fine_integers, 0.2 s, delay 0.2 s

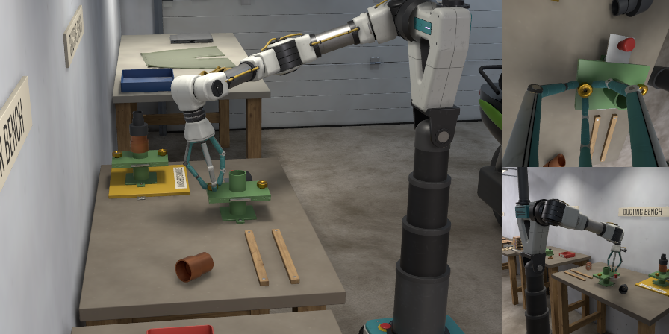R 634 -81 914, -21 2 -98, -87 46 20, 32, tips 0 -22 199, 19 11 200, -20 11 200. Camera 921 1996 1707, -18 -93 -33, -98 19 0
63377,-8146,91442,15414,-25306,-1883,3209,0,-2223,19946,1934,1132,19962,-1978,1112,19993

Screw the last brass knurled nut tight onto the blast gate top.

63251,-8096,91394,8315,-28248,-1190,1115,0,-1212,19680,644,422,19578,-723,352,19599
